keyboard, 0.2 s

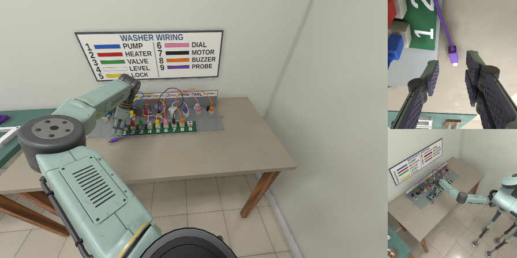R -374 477 532, -45 89 -12, 25 0 -97, 34. Base. Head -5 42. Camera 550, 0 67 74, 100 0 0

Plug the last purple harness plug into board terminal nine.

> a5 f5 s1 k1 j2 x7
